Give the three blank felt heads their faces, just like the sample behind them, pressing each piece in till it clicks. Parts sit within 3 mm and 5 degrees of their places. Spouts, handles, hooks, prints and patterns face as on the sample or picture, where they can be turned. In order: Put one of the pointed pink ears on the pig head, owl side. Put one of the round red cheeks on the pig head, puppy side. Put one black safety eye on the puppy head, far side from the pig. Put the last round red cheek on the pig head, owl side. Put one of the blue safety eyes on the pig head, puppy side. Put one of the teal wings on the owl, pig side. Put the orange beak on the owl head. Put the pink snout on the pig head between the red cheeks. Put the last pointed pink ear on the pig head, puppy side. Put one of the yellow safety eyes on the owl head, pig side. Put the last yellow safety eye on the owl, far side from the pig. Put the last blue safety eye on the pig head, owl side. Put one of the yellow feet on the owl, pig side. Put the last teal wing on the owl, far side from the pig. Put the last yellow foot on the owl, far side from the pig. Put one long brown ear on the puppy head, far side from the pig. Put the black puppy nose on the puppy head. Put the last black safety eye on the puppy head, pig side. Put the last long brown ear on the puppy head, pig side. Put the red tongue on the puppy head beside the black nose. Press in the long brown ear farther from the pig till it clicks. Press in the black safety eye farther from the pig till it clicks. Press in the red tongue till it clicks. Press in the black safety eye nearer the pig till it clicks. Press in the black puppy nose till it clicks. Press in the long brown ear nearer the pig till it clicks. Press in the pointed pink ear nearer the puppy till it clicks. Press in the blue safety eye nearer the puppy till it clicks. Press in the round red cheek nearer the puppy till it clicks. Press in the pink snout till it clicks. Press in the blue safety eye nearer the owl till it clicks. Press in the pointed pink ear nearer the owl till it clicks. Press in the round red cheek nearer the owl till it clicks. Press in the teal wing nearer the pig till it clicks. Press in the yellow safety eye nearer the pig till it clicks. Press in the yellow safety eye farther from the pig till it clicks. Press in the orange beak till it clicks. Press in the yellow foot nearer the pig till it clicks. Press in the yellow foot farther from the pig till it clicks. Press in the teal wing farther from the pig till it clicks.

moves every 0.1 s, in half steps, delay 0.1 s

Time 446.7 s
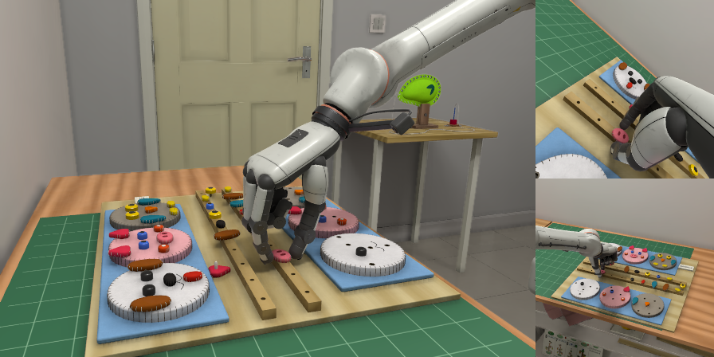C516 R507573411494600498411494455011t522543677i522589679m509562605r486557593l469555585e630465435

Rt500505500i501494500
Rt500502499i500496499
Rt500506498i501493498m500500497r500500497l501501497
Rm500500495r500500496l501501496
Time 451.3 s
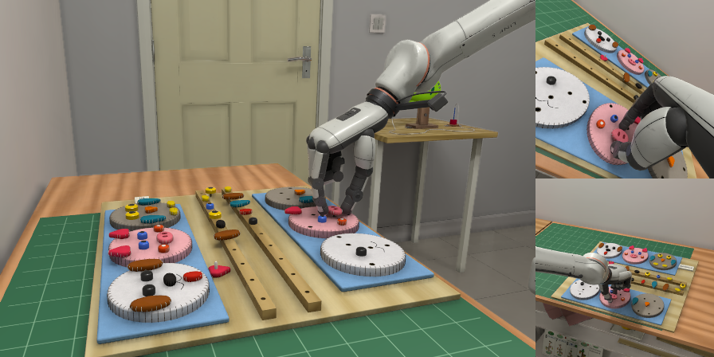C516 R532569453494600499404494473013t522542677i522589679m509564591r486560582l470558574e654459439

Rt500489500i499509500m500496506r500497505l501497504
Rt500490500m500497507r500499504l500498507
Rt500492500m500500504r500500503
Rm500500503r500500503l500500505
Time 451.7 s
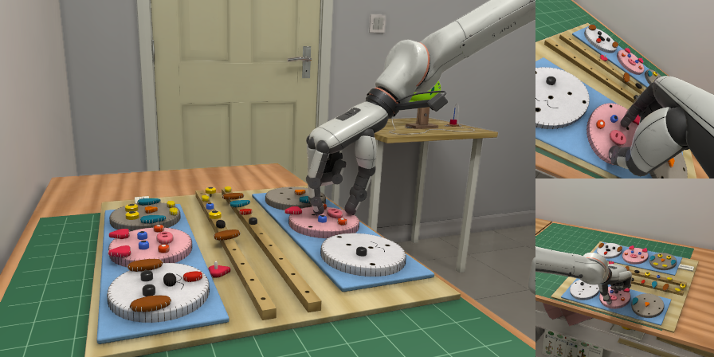C516 R532569453494600499404494473026t522532676i521598679m509561598r486558587l469556581e654459439

Rt500497500i500499499m500500503
Rt499499500i500499499m499500503r500500503l501500503
Rt499500500m499500503r500500503
Rt499501500m500500503
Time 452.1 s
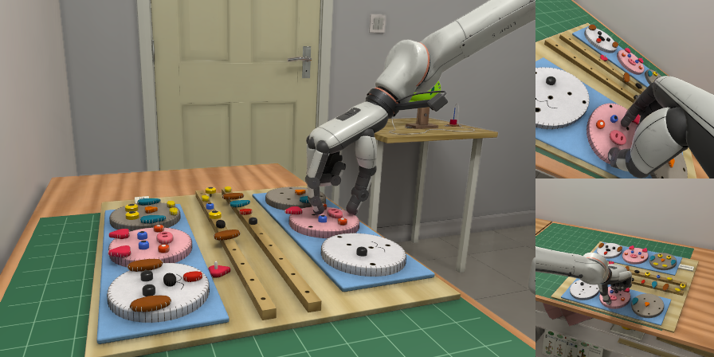C516 R533569453494600499404494473027t521531676i522597678m509561601r486558591l470556584e654459439

Rm500500503r500499502
Rt500502500m500501503r500499502
Rt500502500
R500492498t500505500i500495500m500501502
R500478498t500510500i500490500
R497466496500502500500t500511500i500489500
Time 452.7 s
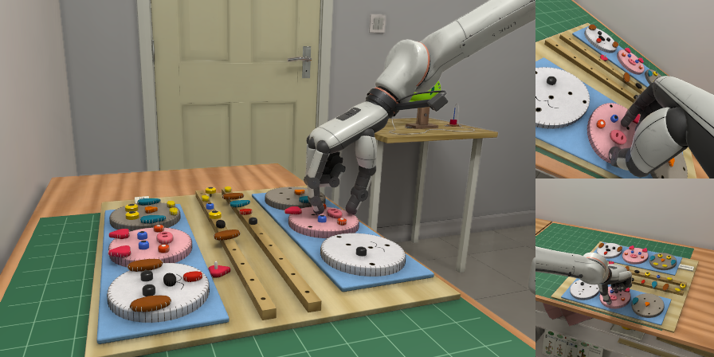C516 R533569453494600499404494473024t521534676i522597678m509561605r486557593l470556585e654459439

R491464493498506498500t500510500i500495500
R483472485493512497500t500503500i500497500
R474486476489522498500t500502500
R469494471487530498500i500497499
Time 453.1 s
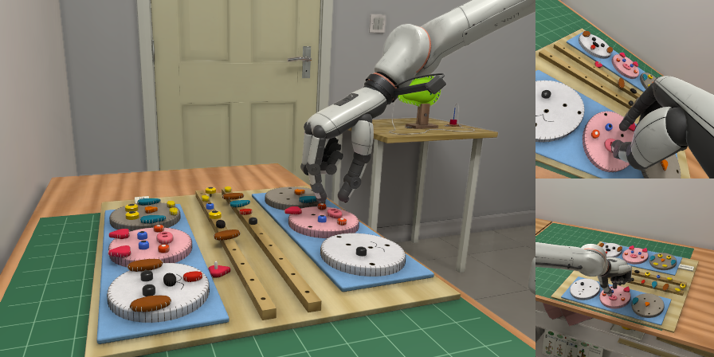C516 R530562451495600497403494478009t521545676i522588678m509562605r486557594l470556585e655459438

R466498467486534498500t501509498i502490497m500500497r500501497l500500498
R464498466486534498500t500501500i500499500m499500500r499500500l501500500
R462500466486534500500t501506499i501495499m500500498r500500499l500500498
R464500466484534503500t499497501i499506502m500500502r500500502l500500501
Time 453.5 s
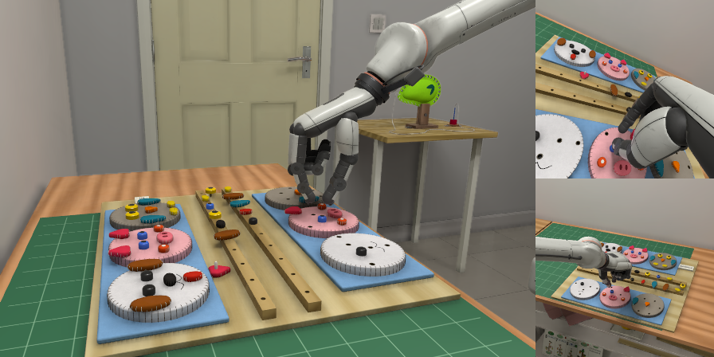C516 R522561442495599486400496507002t522549676i523582677m509562604r486557592l470556584e651460438

R466498465484532503500i499504501
R466498465485532505500
R468500467487532504500
R470498469487530504500
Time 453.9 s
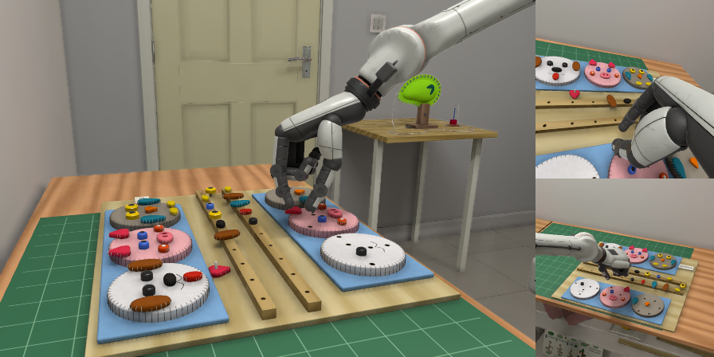C516 R513561434488597477405496531005t521547676i522586678m509562606r486557594l470556585e647460437

R471498471489528506500
R473500472489528506500
R475500472489528506500
R475500472489530506500
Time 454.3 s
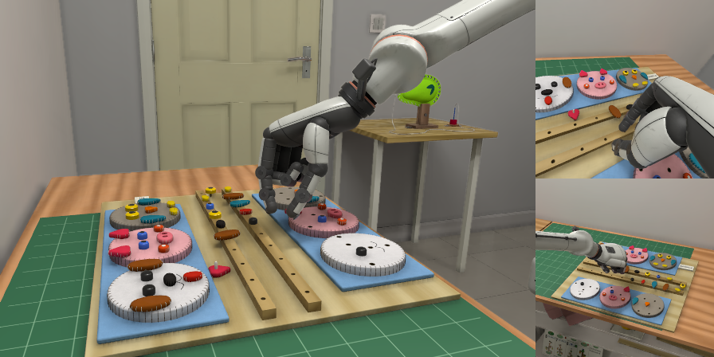C516 R506561428480594472414497551006t521547676i522586678m509562606r486557594l470556585e643461435

R472498468489530508500
R470500467487532508500
R468502465488534510500
R467500463490534512500
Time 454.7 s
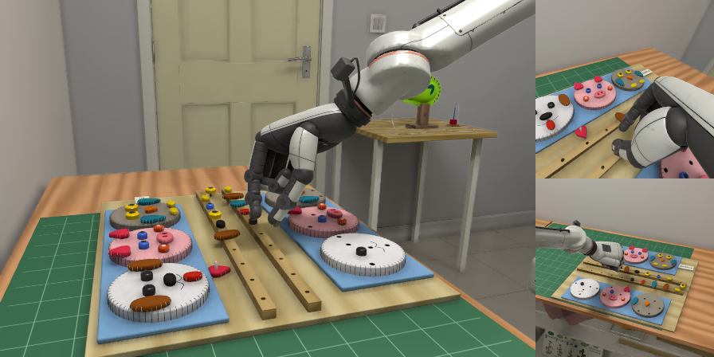C516 R499562420468590470429498570006t521547676i522586678m509562606r486557594l470556585e637463432

R469500463490534512500
R467498461490534512500
R467500461490534512500
R469502461492532514500
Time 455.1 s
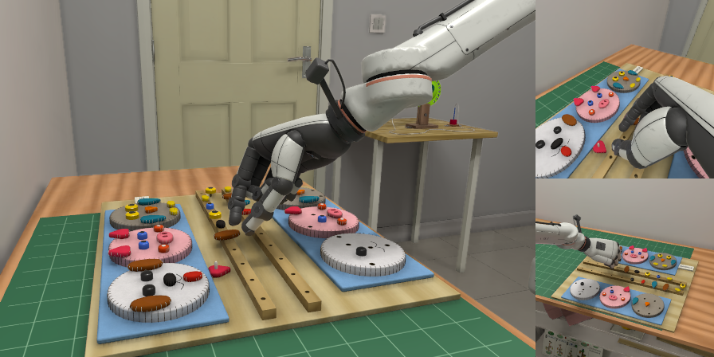C516 R490561412453584474449498586006t521547676i522586678m509562606r486557594l470556585e629466426

R473506464492530514500
R479514471494524511500
R487522484497514507500
R495526493498506502500
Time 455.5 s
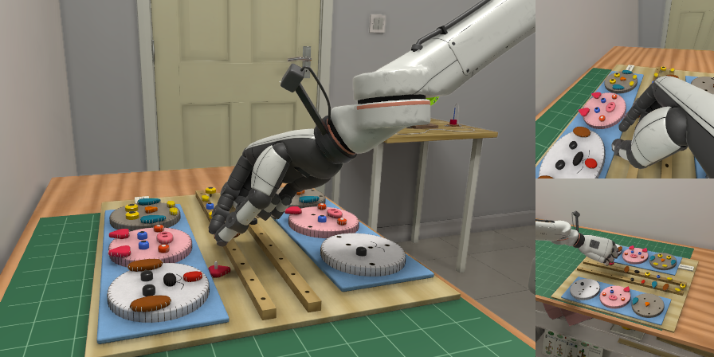C516 R484564405441579481468499595006t521547676i522586678m509562606r486557594l470556585e622471419

R500520498
R502510502
hold
hold
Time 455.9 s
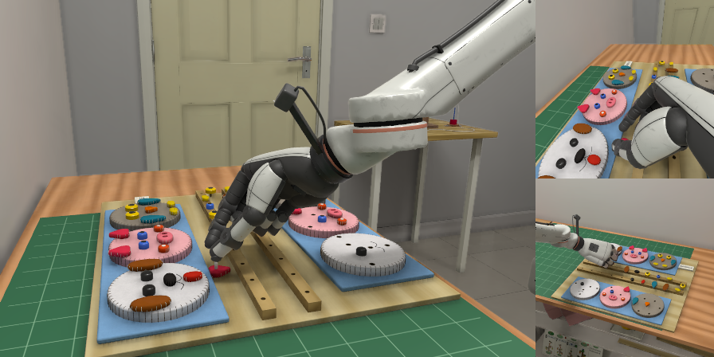C516 R484567405441578482469499595006t521547676i522586678m509562606r486557594l470556585e620472419

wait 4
R500496502
hold
hold
R502510502
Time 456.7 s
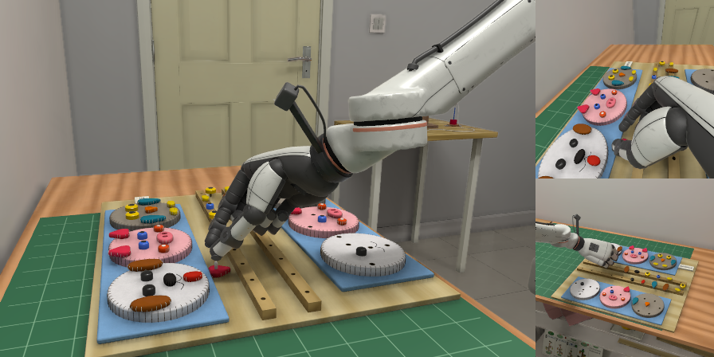C516 R483567405441578481469499595006t521547676i522586678m509562606r486557594l470556585e620472419

R502520502
R502524502
R502520502
R502518502
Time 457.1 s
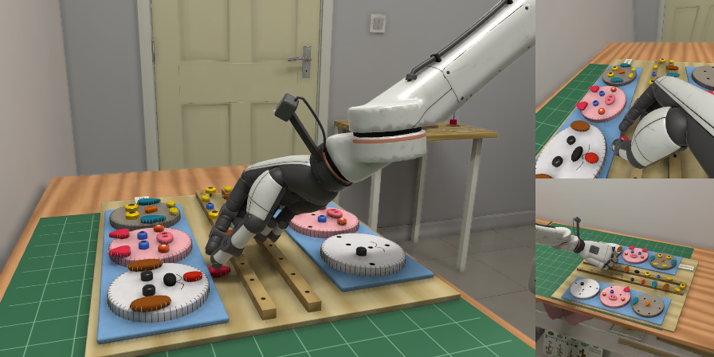C516 R484571405441579481469499595006t521547676i522586678m509562606r486557594l470556585e619473418

R502514502
R502508502
hold
hold
